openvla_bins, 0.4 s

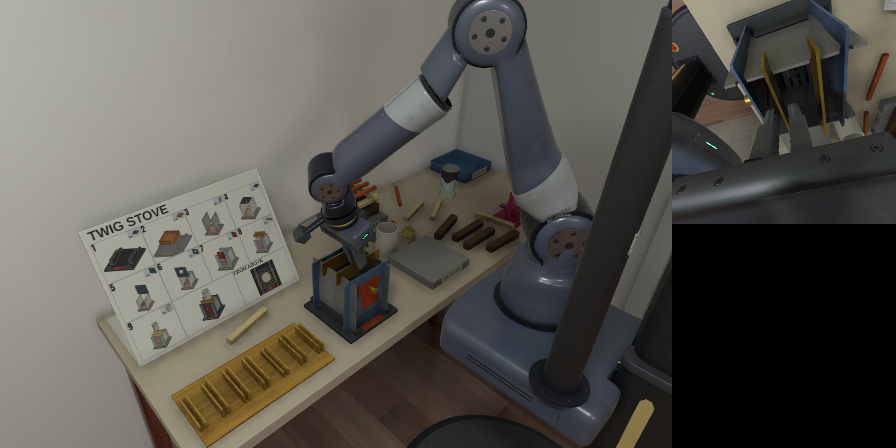R 43 72 989, 25 68 69, -67 -39 63, 14. Base. Camera 748, -1 -84 -54

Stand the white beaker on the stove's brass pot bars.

131 101 123 119 134 147 125 128 128 128
